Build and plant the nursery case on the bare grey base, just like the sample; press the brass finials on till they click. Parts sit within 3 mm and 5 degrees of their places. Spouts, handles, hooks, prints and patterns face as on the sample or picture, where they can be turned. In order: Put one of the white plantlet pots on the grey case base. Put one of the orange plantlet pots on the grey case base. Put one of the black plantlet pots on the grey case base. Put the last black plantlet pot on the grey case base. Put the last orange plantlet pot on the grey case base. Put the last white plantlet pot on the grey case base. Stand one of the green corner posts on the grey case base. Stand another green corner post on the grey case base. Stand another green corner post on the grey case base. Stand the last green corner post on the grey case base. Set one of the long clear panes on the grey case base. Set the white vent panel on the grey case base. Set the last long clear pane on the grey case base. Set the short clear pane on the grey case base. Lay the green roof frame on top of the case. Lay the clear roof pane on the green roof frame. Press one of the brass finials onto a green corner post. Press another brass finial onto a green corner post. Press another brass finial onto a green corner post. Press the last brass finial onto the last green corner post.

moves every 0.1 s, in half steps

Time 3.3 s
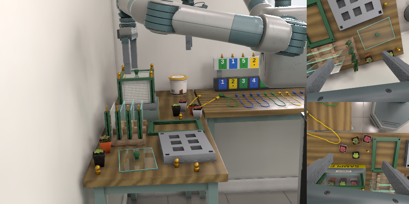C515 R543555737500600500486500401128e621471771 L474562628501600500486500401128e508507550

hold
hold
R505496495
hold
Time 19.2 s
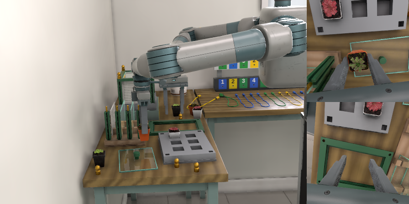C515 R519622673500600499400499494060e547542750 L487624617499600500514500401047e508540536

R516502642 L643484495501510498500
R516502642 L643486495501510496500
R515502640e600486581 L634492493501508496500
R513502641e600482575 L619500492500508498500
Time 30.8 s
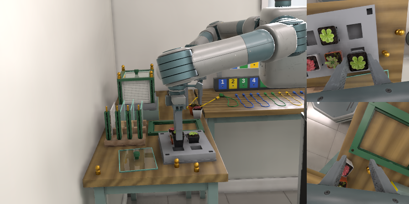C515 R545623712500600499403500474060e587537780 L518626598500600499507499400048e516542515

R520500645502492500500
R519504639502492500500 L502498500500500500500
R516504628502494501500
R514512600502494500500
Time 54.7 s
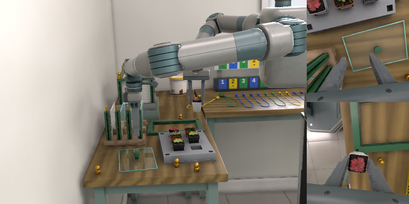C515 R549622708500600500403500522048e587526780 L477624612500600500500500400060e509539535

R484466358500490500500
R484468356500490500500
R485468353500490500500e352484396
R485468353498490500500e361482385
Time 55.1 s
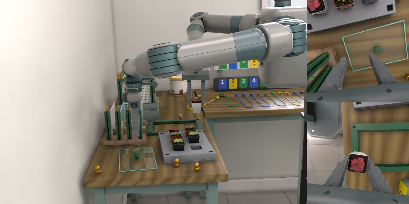C515 R546617685500600501401500517048e563524766 L477624612500600500500500400060e509539535

R484468356498488500500e372482376
R484468356498488500500e382482370
R484468356500490500500e390482368
R484470356500490500500e401484359
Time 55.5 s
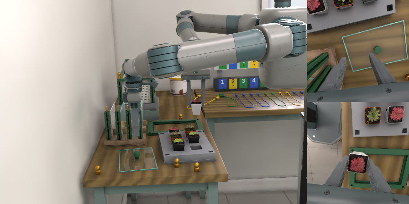C515 R544613663500600501401500511048e544520745 L477624612500600500500500400060e509539535

R484472356500490500500e412484357
R484478354498490500500e424490356
R484484354498490500500e435496355
R484490354498490500500e444504359
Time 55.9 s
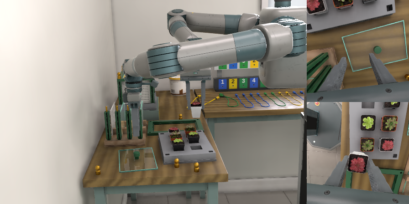C515 R541609640500600501400500506048e530518722 L477624612500600500500500400060e509539535

R485494353498488500500e452506361
R485498353498488500500
R484500356498488500500
R485512360498490500500
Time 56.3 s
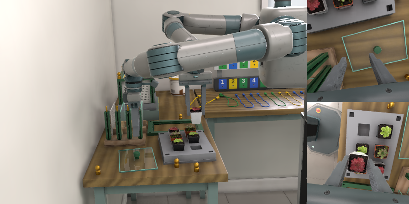C515 R538609616500600501400500499048e524519698 L477624612500600500500500400060e509539535

R485528370498490500500
R489556396499490502500
R492578426
R497582460
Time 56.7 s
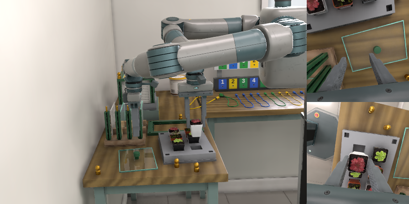C515 R536618600500600501400500494048e522525680 L477624612500600500500500400060e509539535

R500570484498498500500
R501544496e500526492
Re500510500
hold
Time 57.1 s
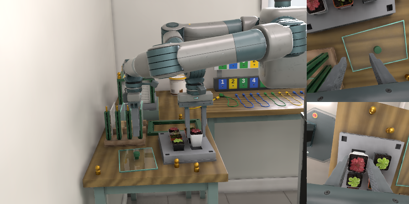C515 R536626598500600501400500494048e522531677 L477624612500600500500500400060e509539535

hold
hold
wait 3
R503498505
hold
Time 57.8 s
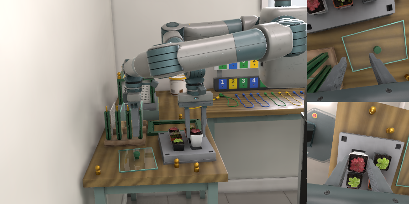C515 R536626598500600500400500494048e522531677 L477624612500600500500500400060e509539535

hold
hold
hold
R502512501
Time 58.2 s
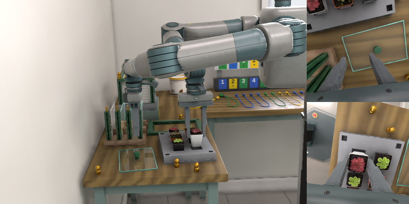C515 R536626599500600500400500494048e522531677 L477624612500600500500500400060e509539535

R502524501
R502536501
R502540501500498502500
R500536502
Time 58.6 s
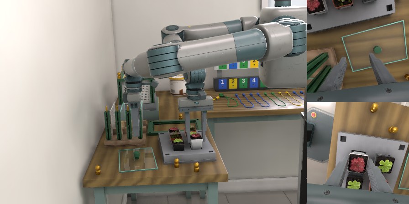C515 R536631599500600501400500493048e522535677 L477624612500600500500500400060e509539535

R502528501
R502516501500500500500
R502508501
hold
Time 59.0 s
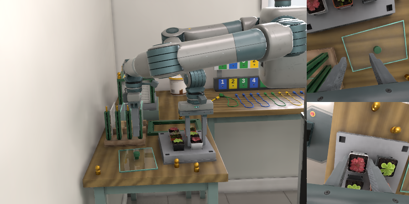C515 R536634599500600501400500493048e522537676 L477624612500600500500500400060e509539535

hold
hold
R502498501500500500512 L502498501500500500473
hold
R502498501
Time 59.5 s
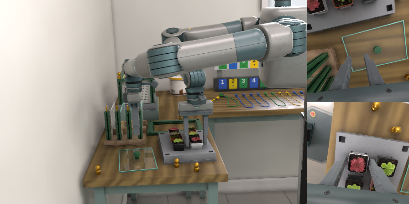C515 R536635599500600501400500493060e522537676 L477624612500600500500500400033e509539535

hold
R502486501 L499488506
R502464501 L492470516
R501438512 L482444529
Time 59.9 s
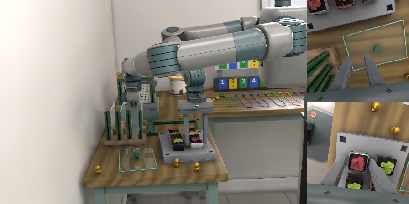C515 R536632599500600501400500493060e522536676 L476622613500600500500500400033e509538535

R497420532 L473418541
R493428563500502500500 L465400552
R488450597 L460388557
R483476625500504500500 L452394567
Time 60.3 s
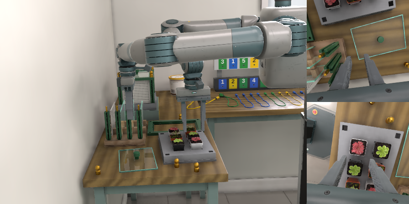C515 R535622606500600501400500494060e522528685 L471609619500600500500500400033e507532542

R480492640 L444406577
R481498644500504500500e528486641 L440436586
R482498646e536484642 L437468589
R481498644500504500500e544486642 L445500579
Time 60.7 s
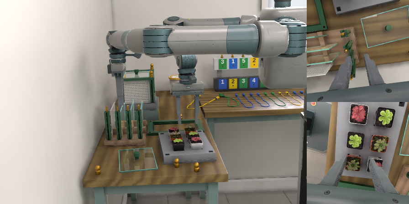C515 R530621631500600500400500496060e525526708 L460597633501600500500500400033e505526558

R481498644e552488640 L458518557
R481502644e559492636 L475524535
R481504642500502500500e567492632 L489518515
R481504642502504500500
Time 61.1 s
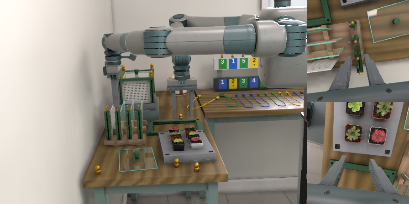C515 R527622651500600500400500497060e534524730 L456600639501600500500500400033e505528569

R479504643
R479506643502504500500
R479506643e585498607
R480506639500504500500e584496595
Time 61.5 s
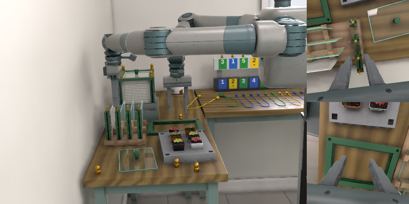C515 R523623677500600500400500499060e546523749 L455601640500600500500500400033e505528569

R482504632
R486502612
R488502589
R493502557
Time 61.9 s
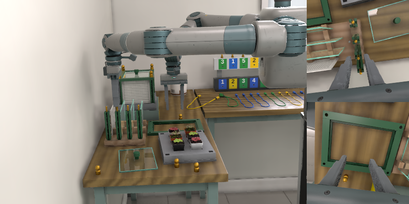C515 R520624695500600499400500500060e559523762 L456601640500600500500500400033e505528569

R495500530
hold
R500498502
hold
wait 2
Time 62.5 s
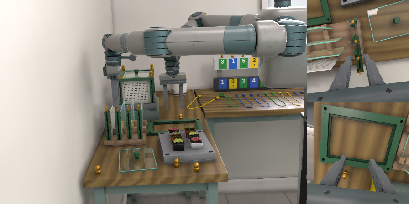C515 R519624698500600500400500500060e561523764 L455601640500600500500500400033e505528569

hold
R502498493
hold
hold
hold
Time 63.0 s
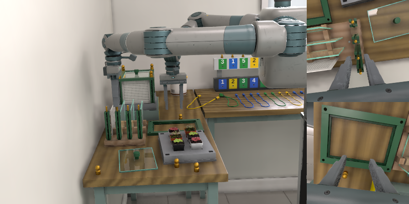C515 R519624697500600500400500500060e561523764 L455601640500600500500500400033e505528569

hold
L503518497500502500500
L503540495
L503560495
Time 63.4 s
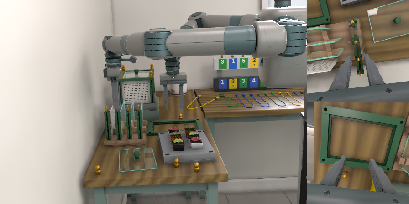C515 R519624697500600500400500500060e561523764 L456604639500600500499500400033e505530570

L503568495
L503564497
L503554497
R501496498 L503536497
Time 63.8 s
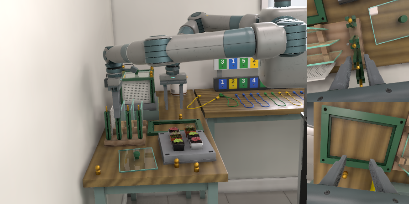C515 R519624697500600500400500500060e561523764 L456614639500600500499500400033e505536570

hold
hold
R501498498
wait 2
L501498498500500500467
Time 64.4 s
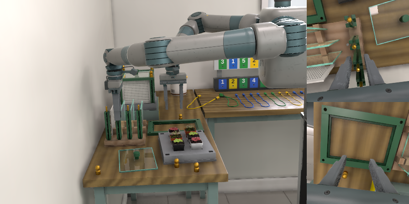C515 R519624697500600500400500500060e561523764 L456616639500600500499500400033e505537570

hold
hold
hold
L503484497
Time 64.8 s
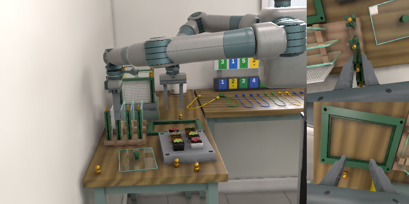C515 R519624697500600500400500500060e561523764 L456616639500600500499500400020e505537570

L503462497
L503428497
L503398497
L501372498
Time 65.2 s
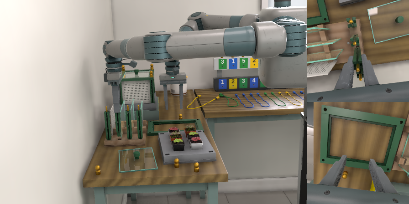C515 R519624697500600500400500500060e561523764 L456605639500600500499500400020e505532569

L501360498
L503352497
L503352497
L516356500
